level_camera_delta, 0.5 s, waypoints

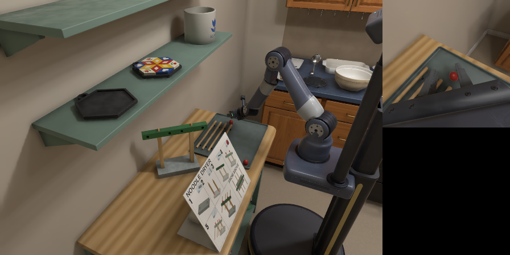R 238 925 1439, -34 59 73, 91 0 42, 42. Base. Camera 1865, -1 58 82, 100 2 0

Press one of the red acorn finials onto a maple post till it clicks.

R506505507501503500500 B500500500
